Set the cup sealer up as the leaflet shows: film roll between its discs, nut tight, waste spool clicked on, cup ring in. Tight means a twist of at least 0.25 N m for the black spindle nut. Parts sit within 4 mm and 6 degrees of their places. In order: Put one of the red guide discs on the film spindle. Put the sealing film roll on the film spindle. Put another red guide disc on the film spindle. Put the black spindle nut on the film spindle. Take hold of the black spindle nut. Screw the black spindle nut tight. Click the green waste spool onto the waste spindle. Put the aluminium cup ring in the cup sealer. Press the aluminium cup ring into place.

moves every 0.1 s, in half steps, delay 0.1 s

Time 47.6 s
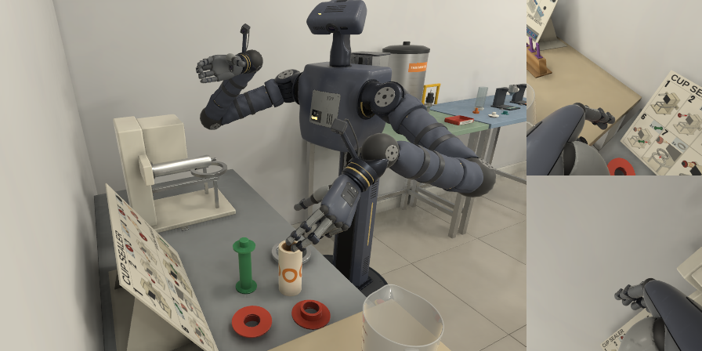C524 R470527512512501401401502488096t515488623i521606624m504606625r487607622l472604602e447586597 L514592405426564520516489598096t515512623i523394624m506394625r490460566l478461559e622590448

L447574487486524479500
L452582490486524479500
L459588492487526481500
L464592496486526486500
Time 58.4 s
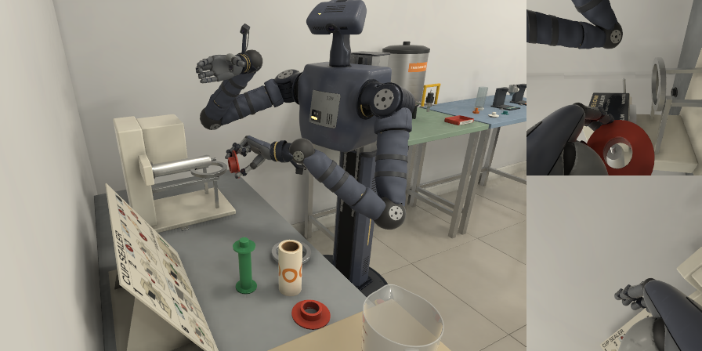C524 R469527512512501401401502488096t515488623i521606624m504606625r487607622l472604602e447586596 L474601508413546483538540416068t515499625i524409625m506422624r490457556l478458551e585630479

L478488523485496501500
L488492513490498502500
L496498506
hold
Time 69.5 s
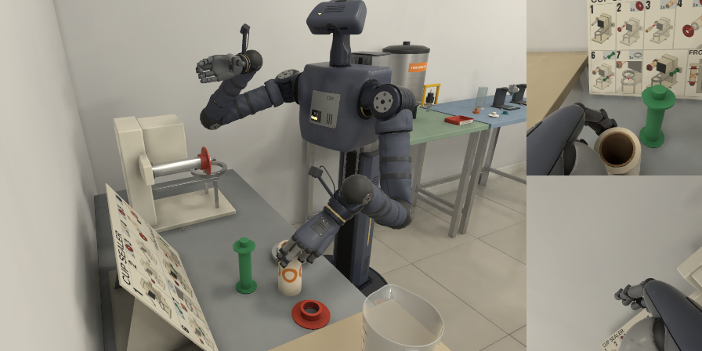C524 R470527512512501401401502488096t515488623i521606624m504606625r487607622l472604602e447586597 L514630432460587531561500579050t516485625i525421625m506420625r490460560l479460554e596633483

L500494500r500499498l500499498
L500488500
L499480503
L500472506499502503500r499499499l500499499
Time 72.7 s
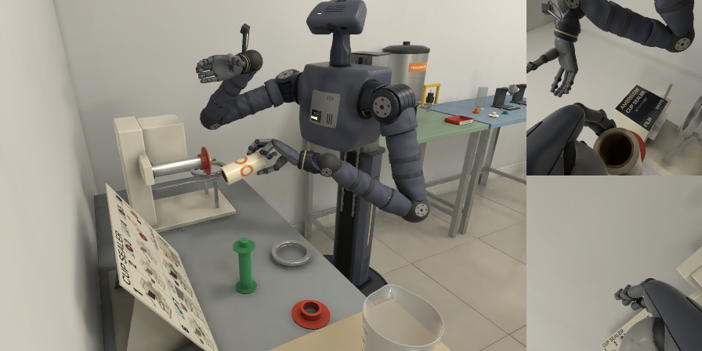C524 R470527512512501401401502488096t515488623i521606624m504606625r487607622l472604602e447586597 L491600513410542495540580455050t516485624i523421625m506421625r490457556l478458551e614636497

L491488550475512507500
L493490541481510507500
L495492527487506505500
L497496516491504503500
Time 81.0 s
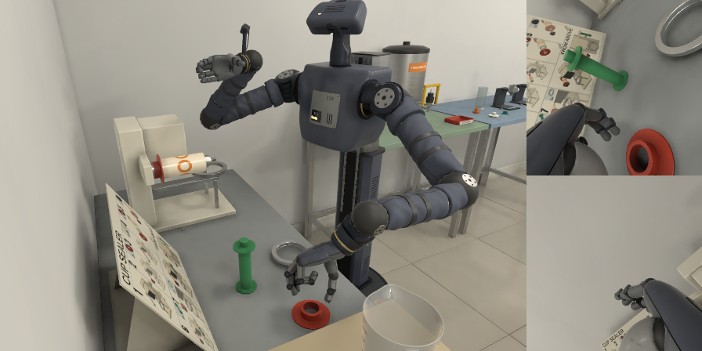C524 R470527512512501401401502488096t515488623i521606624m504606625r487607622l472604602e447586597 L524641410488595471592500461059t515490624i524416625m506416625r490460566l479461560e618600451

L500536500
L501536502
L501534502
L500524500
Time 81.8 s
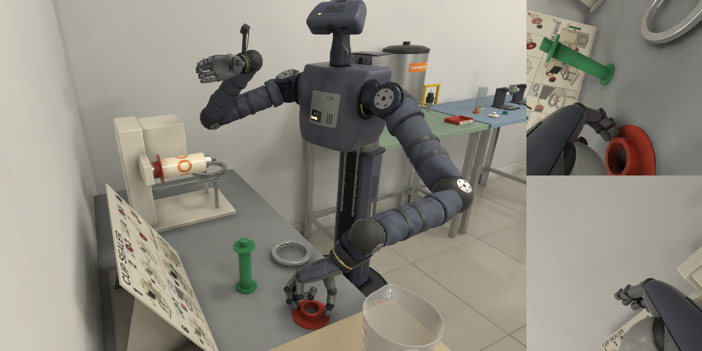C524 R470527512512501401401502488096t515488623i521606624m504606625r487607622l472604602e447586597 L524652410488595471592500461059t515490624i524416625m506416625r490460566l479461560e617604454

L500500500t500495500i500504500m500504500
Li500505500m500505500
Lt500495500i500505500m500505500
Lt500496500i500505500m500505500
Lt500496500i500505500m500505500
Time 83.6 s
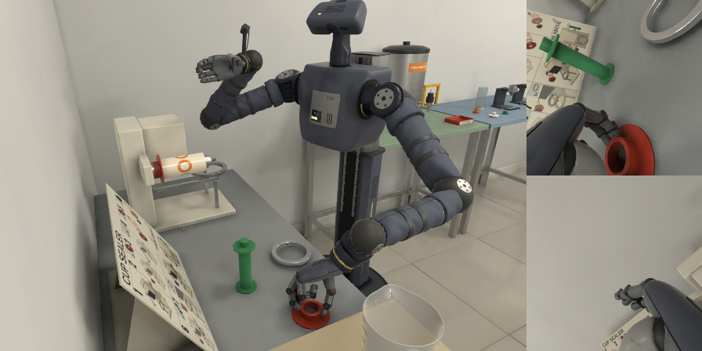C524 R470527512512501401401502488096t515488623i521606624m504606625r487607622l472604602e447586597 L524652410488595472592500461042t515482624i524425625m507425625r490460559l479460554e617604454

L499478503499502503500r499499499l500499498
L498470507
L497462522496504506500
L496458536493506511500r500498499
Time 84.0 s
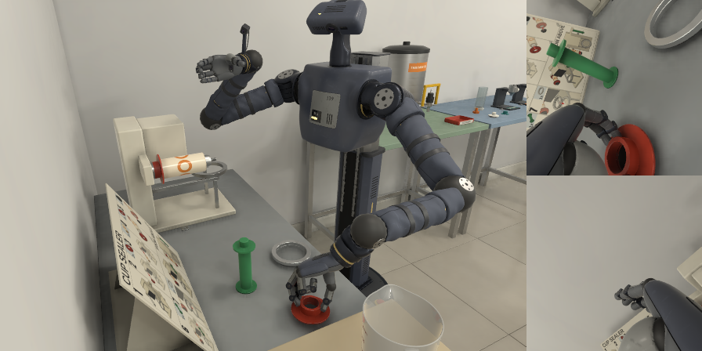C524 R470527512512501401401502488096t515488623i521606624m504606625r487607622l472604602e447586597 L524648411487595471592501461042t515482624i524425625m506425625r490459557l478458551e618602453

L494460553490510519500
L491464569487512524500
L491468580486514526500
L488470585485516529500
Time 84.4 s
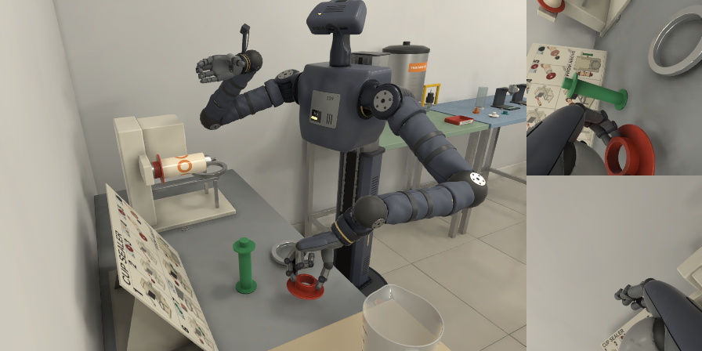C524 R470527512512501401401502488096t515488623i521606624m504606625r487607622l472604602e447586597 L522640420476591466589507455042t515482624i524425625m506425625r490457556l478458551e627600455

L487470588484518531500
L487470588486518531500e537510531
L487472588485516529500
L486472586483516530500
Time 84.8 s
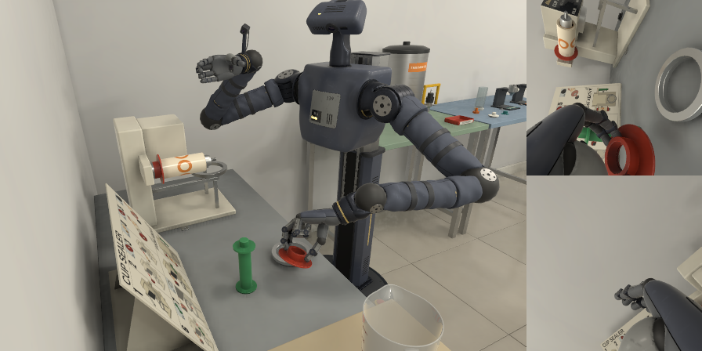C524 R470527512512501401401502488096t515488623i521606624m504606625r487607622l472604602e447586597 L518633439452578460580520443042t515482624i524425625m506425625r490457556l478458551e637600461

L484470585483516530500
L481468583480516526500
L478468580477516523500e498534529
L475466577474514522500e488544532
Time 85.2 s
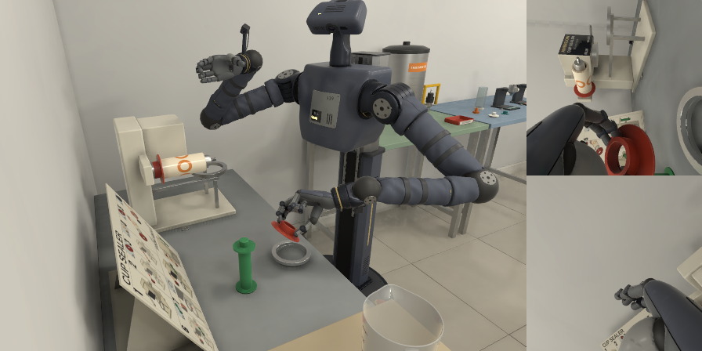C524 R470527512512501401401502488096t515488623i521606624m504606625r487607622l472604602e447586597 L514624459430558458565528429042t515482624i524425625m506425625r490457556l478458551e641605468

L472462574473512520500e480550533
L471460572471512519500e472550534
L468460571469512520500e465550532
L468462569469512520500e460548529
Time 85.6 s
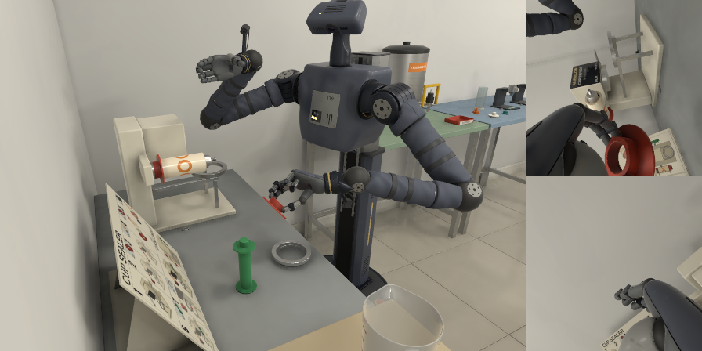C524 R470527512512501401401502488096t515488623i521606624m504606625r487607622l472604602e447586597 L507616476418536455554521418042t515482624i524425625m506425625r490457556l478458551e636615476

L462464567471510519500e451546528
L456468567470510517500e442544527
L448474563468508518500e431544527
L441478560468508518500e424540525
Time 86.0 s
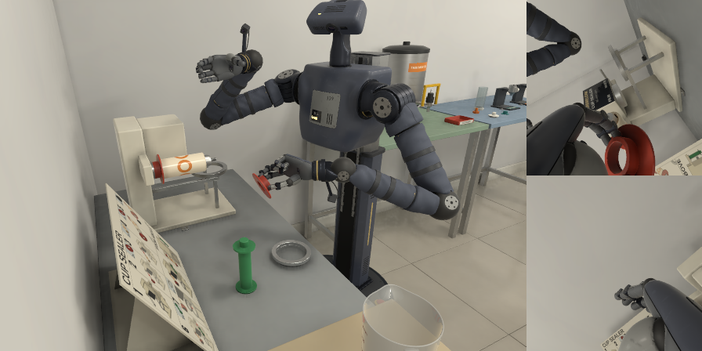C524 R470527512512501401401502488096t515488623i521606624m504606625r487607622l472604602e447586597 L500608489412516455547509412042t515482624i524425625m506425625r490457556l478458551e626626483

L432482559468508518500
L427484556466506519500
L428486554468504516500
L429488551469504515500
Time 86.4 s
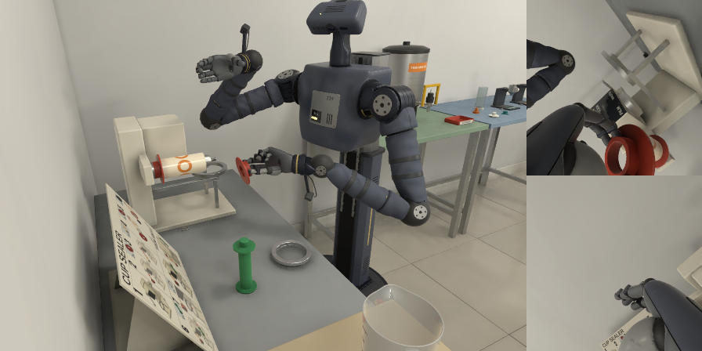C524 R470527512512501401401502488096t515488623i521606624m504606625r487607622l472604602e447586596 L484602504409490459542491410042t515482624i524425625m506425625r490457556l478458551e608634488

L440490545473504514500
L453492534479504512500
L470496522488504507500
L481498513492502503500
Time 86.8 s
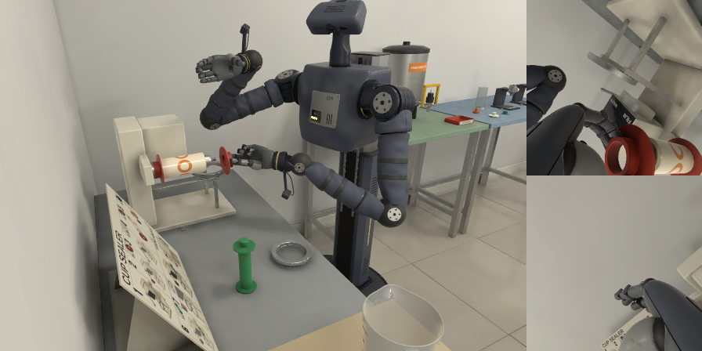C524 R469527512512501401401502488096t515488623i521606624m504606625r487607622l472604602e447586596 L470598514410473465541477412042t515482624i524425625m506425625r490457556l478458551e593636491

hold
L498500501
hold
hold
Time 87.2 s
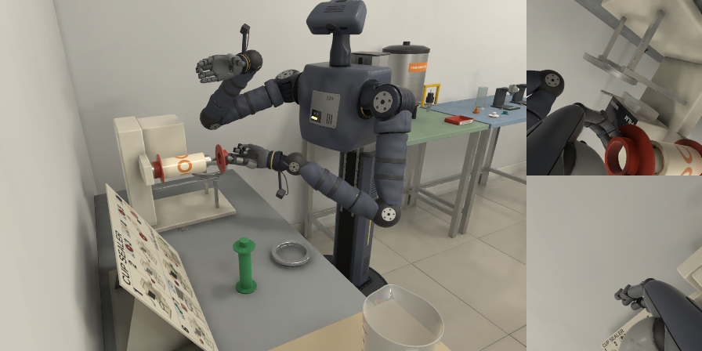C524 R469527512512501401401502488096t515488623i521606624m504606625r487607622l472604602e447586597 L468598516410470467541474413042t515482624i524425625m506425625r490457556l478458551e590636491

hold
L497498499e497500503
L492498496e494500502
L487498492e489498498
L481498490
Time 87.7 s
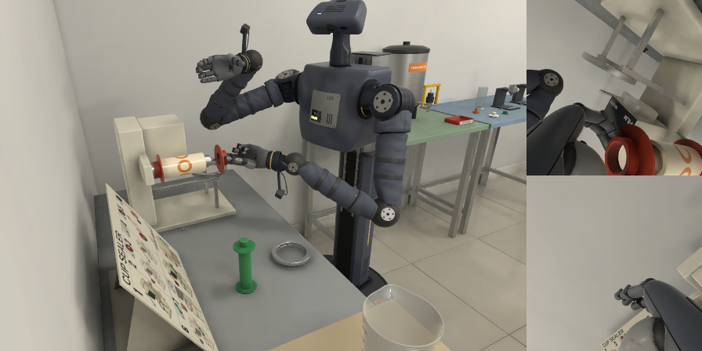C524 R470527512512501401401502488096t515488623i521606624m504606625r487607622l472604602e447586597 L467598515410470467541474412042t515482624i524425625m506425625r490457556l478458551e590636491

L476498487
L474500486500498500500
L474500486
L477498489
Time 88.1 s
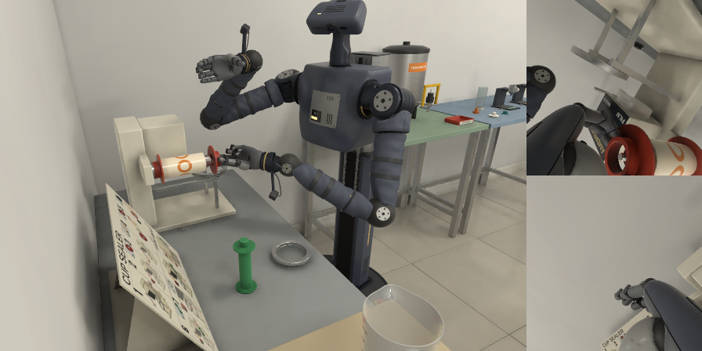C524 R469527512512501401401502488096t515488623i521606624m504606625r487607622l472604602e447586597 L462598512411470466541474413042t515482624i524425625m506425625r490457556l478458551e585635489

L480498490
L482500492
L487500494
Lt502478495i499511498m500511497
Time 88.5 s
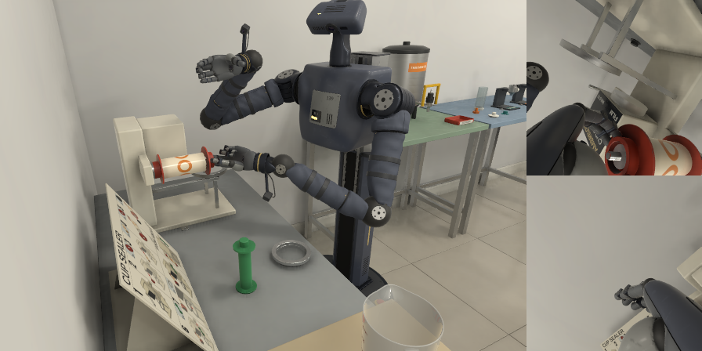C524 R469527512512501401401502488096t515488623i521606624m504606625r487607622l472604602e447586597 L457598510411470466542474413042t515482624i524425625m506425625r490457556l478458551e581633487

L497500499t501492499i499504499m500504499
Lt500501500i500499500m500499500
Lt500502500i500498500m500498500
Lt500503500i500497500m500497500
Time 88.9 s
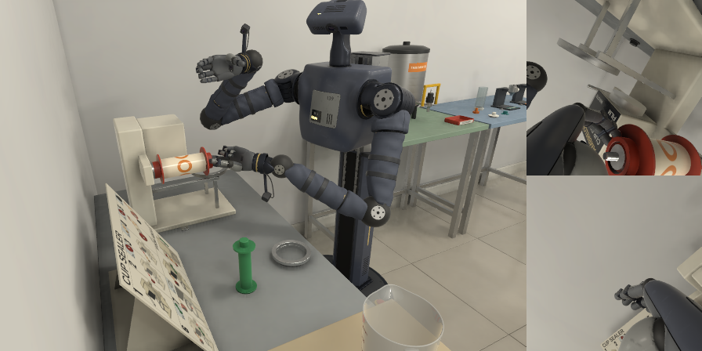C524 R470527512512501401401502488096t515488623i521606624m504606625r487607622l472604602e447586597 L456598510411470466542474413046t516484624i524424625m507424625r490457556l478458551e580633487

Lt500503500i500496500m500496500
Lt499506500i500493500m500494500r500502504l500502504
Lt499504500i500496500r500501503l500501503
Lr500502506l501502506
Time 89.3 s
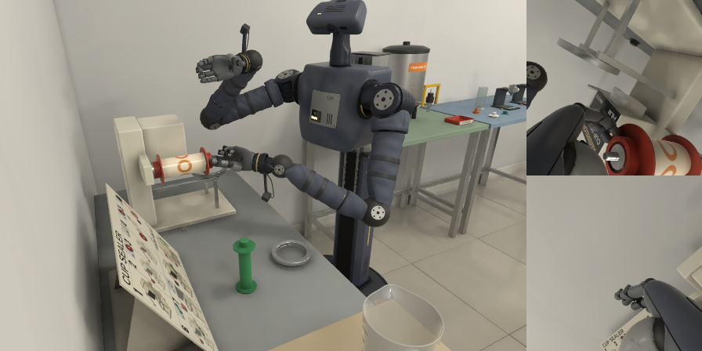C524 R470527512512501401401502488096t515488623i521606624m504606625r487607622l472604602e447586597 L456598510411470466542474413056t515489625i524417625m507418625r490458558l478460553e580633487

Lr500500504
Lr500500504l500500503
Lr500500502l500500502
Lr500500502
hold
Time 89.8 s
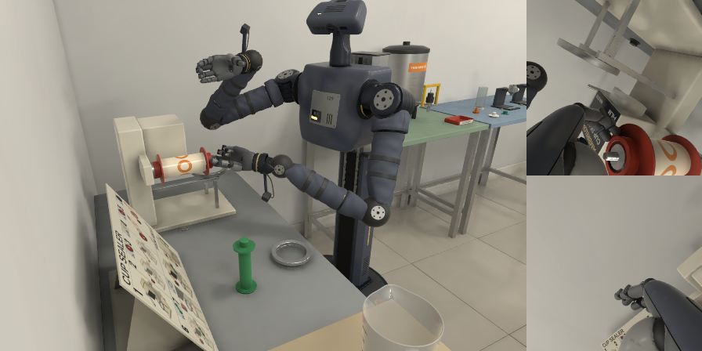C524 R470527512512501401401502488096t515488623i521606624m504606625r487607622l472604602e447586597 L456598510411470466542474413058t515490624i524417625m507417625r490459564l478461559e580633487

Lr500501501l500500501
Lr500501501
Rr500499500
Ri501500500m501500500r500480501l501492504
Ri502500500m502500500r501448487l503463506 Ll501500500
Ri502500500r502439457l507439486
Rr502461448l506449460
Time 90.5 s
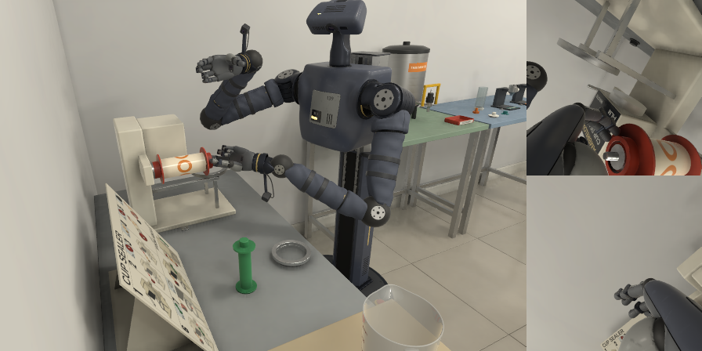C524 R470527512512501401401502488096t515488623i522605624m505606625r488579621l473589608e447586597 L456598510411470466542474413058t515490624i524417625m507417625r490460566l478461560e580633487

Rr502488463l504476457
Rr501499489l500497473
Rr500500498l500500492
Rt500504501i500493501m500496500r500500497l500501496 L503500501
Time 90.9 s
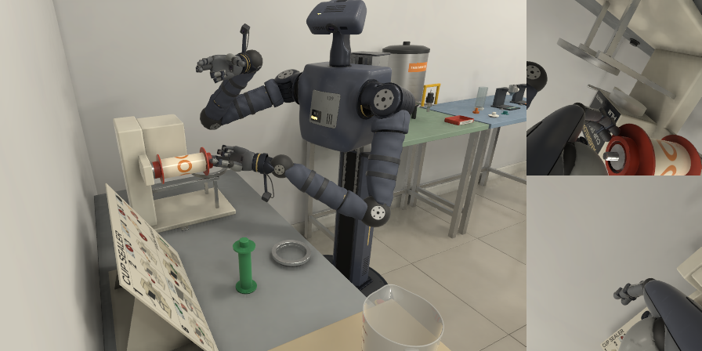C524 R470527512512501401401502488096t515488623i523606624m506606625r490540569l479538564e447586597 L456598510411470466542474413058t515490624i524417625m507417625r490460566l479461559e580633487

R494500506503500501500t500512501i500485501m500488500 L508500504
R486502514507500502500i500486500m500488500 L513500506
R470506524513500502500t500513500i501489500m500488500 L524500506501500497500
R455508535518500504500t500512500i501488500m500488500 L537502503503500497500
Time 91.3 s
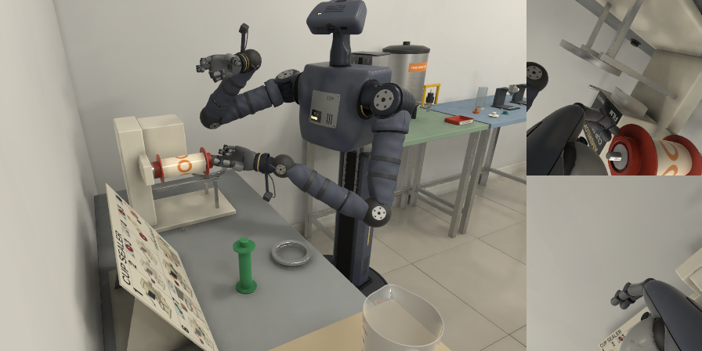C524 R469528512512502401401502488084t515496624i523593626m506598625r490540567l478539560e447586599 L458598510411470466542474413058t515490624i524417625m507417625r490460566l479461559e582634487

R439510548526500508500t500513500i500489500m500488500 L549506493508498497500
R427512558531500508500t500506500i500495500m501489500 L558510479511494494500
R422512562532500507500t500504500i500497500m501495500e504470599 L562514459516492492500e570506505
R421512563535502509500t500503500m500497500 L562518441520492491500e575498494
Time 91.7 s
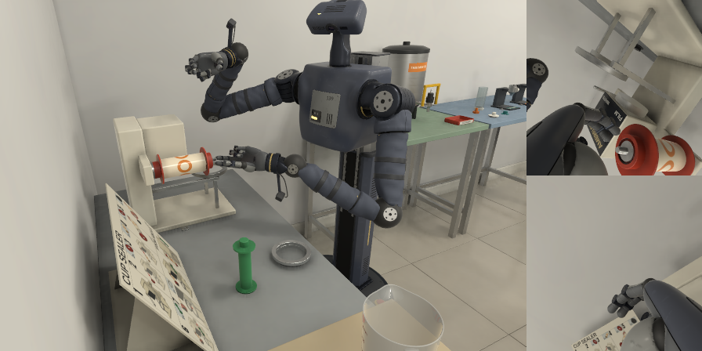C524 R455531523512522403401500488053t515512624i524579625m506581625r490540566l478539560e446582616 L468599508410475463542477412058t515490624i524417625m507417625r490460566l479461559e592635488

R419512563535502509500t500499500i500499500 L561522429521490488500
R418512562535500509500t500507500i499496500m500495499r500500499l500500499 L561524421523488487500
R418514562535500509500t500502500i499500500m500499500r500501500 L560522419525488487500
R418514562535502509500t500507499i500497499m500497499r500500499 L560522419525488487500
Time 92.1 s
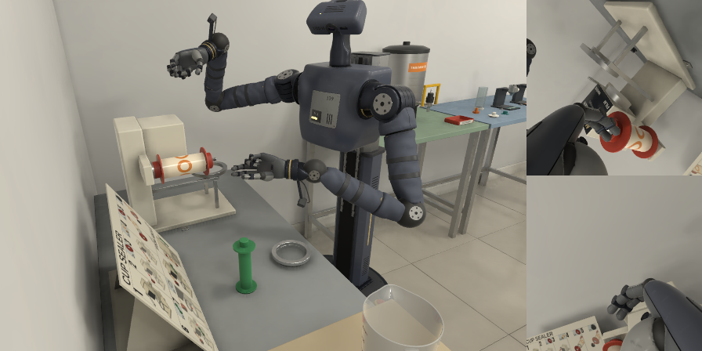C524 R439534535509544411401497488050t515513624i524578625m506578625r490540566l478539560e448576633 L480604496411488455546486412058t515490624i524417625m507417625r490460566l479461559e608633485

R417514560535500509500t500499500i501502500m500502500r500500501 L560522419525488487500e575462471
R417514558532498507500 L559524417525488487500e573454472
R414510557528494507500 L559524417523490487500e571446468
R412508555526492508500 L560522419523490487500e569436462
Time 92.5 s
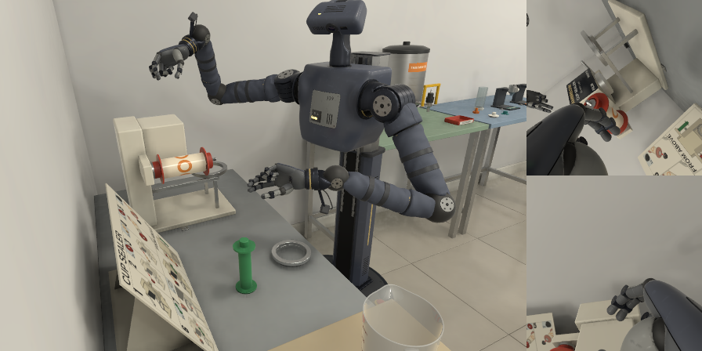C524 R419538551507568427401494486045t515517624i524577625m506577625r490540566l478539559e450570640 L495610475416509447553499416058t515490624i524417625m507417625r490460566l479461559e625623477

R409506554523488504500 L558522419523488487500e564426460
R408502550520484503500r500500499 L555522423523488487500e558418460
R407502549518484504500 L546518434519490489500
R404502547518484504500 L537514448514492491500
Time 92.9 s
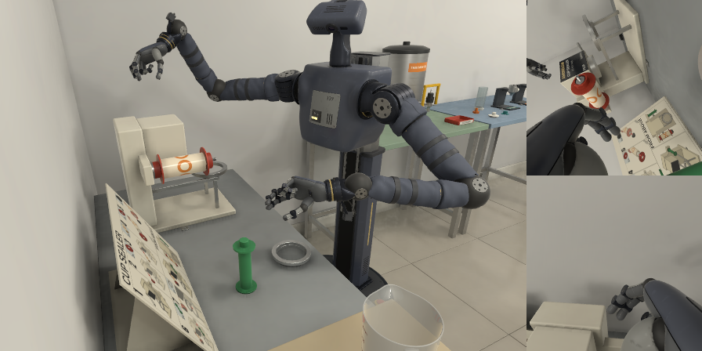C524 R399540564511580441403495475047t515516624i524578625m506578625r490540566l478539559e448566638 L508616458422526444560509420058t515490624i524417625m507417625r490460566l479461559e639607468

R403500548518484502500 L526510465509494495500
R406502547518482502500 L515508477507496495500
R418512543517482505500 L507504489
R430526536517482507500 L503500497500500500500
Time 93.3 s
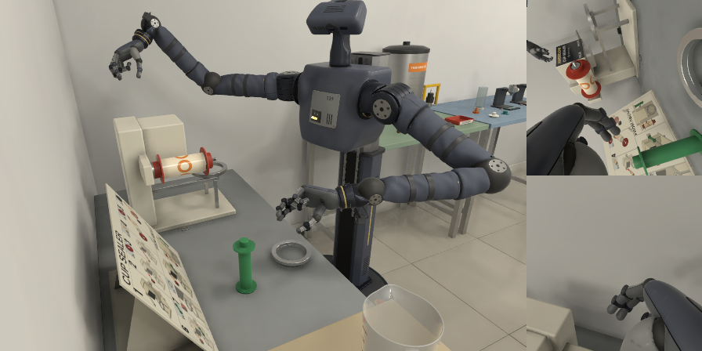C524 R378541575518587453408498461047t515516624i524578625m506578625r490540566l478539559e444556628 L515618449426535443564512424058t515490624i524417625m507417625r490460566l479461559e644594462

R449544525515482507500
R467562514513482508500
R483582506512482510500
R494596500510482511500
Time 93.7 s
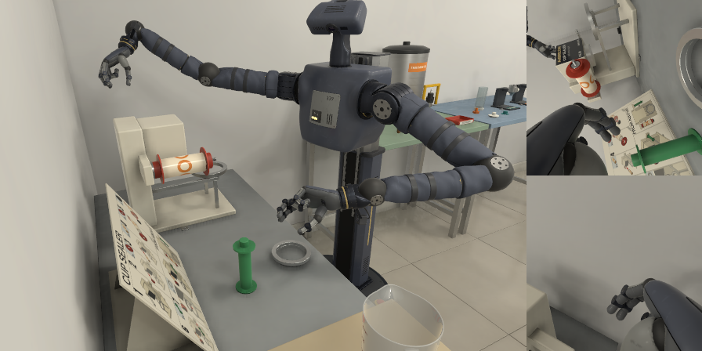C524 R367550581520592466415499448047t515516624i524578625m506578625r490540566l478539559e444548620 L515618449426535443564512424058t515490624i524417625m507417625r490460566l479461559e644592462

R501604497510480511500
R507606495509480512500
R509606495508480510500e510562533
R509604495510480509500
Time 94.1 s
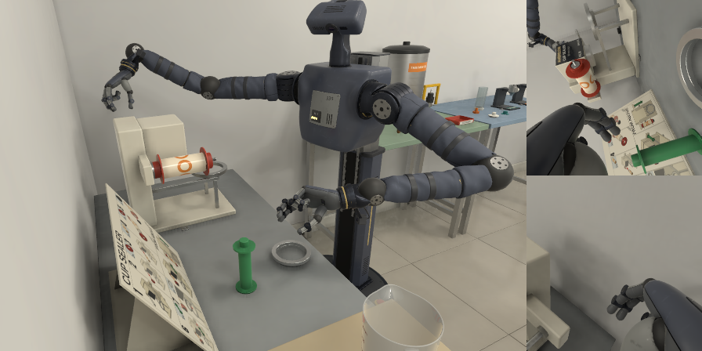C524 R367573581516596476424497436047t515516624i524578625m506578625r490540566l478539559e444564626 L515618449426535443564512424058t515490624i524417625m507417625r490460566l479461559e644592462

R507604495510480509500
R506606494508480510500
R507606495508480510500
R509606495508480510500
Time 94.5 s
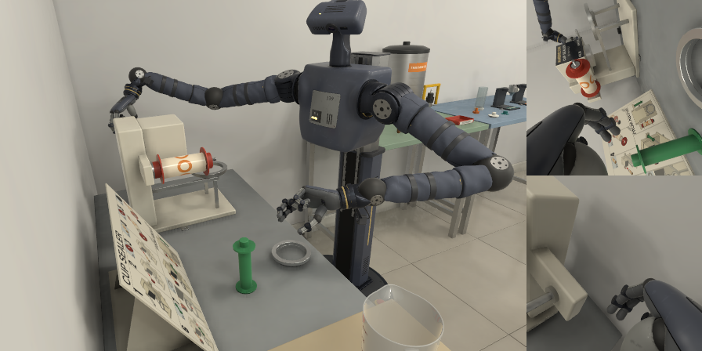C524 R368596580512598485435497424047t515516624i524578625m506578625r490540566l478539559e447575630 L515618449426535443564512424058t515490624i524417625m507417625r490460566l479461559e644592462

R509604495508480510500 L500500500
R509604495510478509500
R507604495510480509500
R507600495507482508500
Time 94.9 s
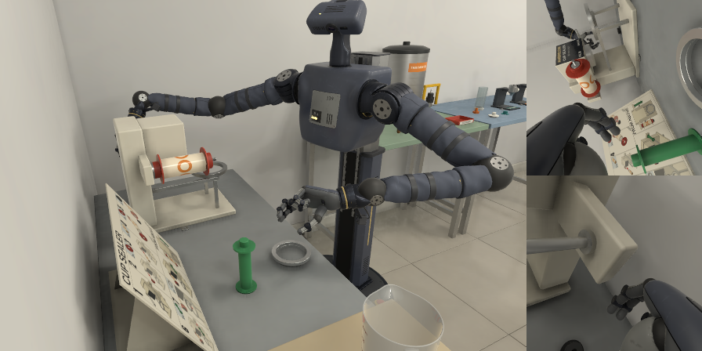C524 R370619580507600493448498415047t515516624i524578625m506578625r490540566l478539559e450585631 L515618449426535443564512424058t515490624i524417625m507417625r490460566l479461559e644592462

R505584496507484508500
R504566499506486506500
R504544499504492505500
R504526499501496504500
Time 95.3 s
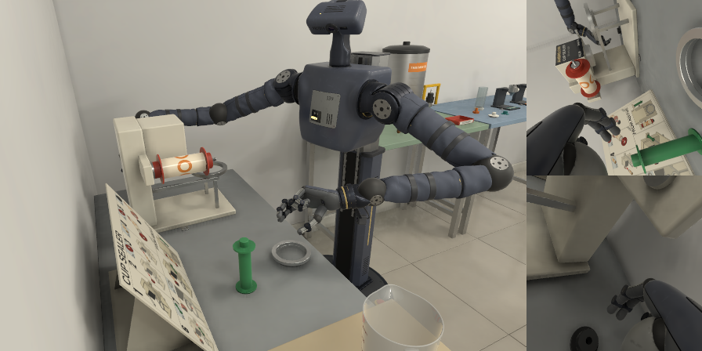C524 R370637579502600499458500409047t515516624i524578625m506578625r490540566l478539559e451591628 L515618449426535443564512424058t515490624i524417625m507417625r490460566l479461559e644592462

R502510499
hold
hold
hold
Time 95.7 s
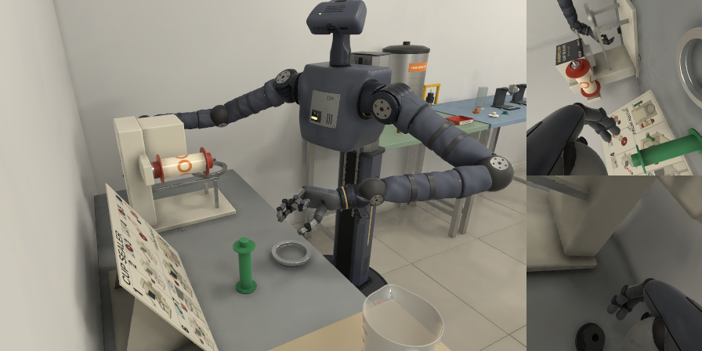C524 R371642579500600500461500408047t515516624i524578625m506578625r490540566l478539559e452592628 L515618449426535443564512424058t515490624i524417625m507417625r490460566l479461559e644592462

hold
R500508500
R502516499
R502528499
R500536500502498499500
R500538500
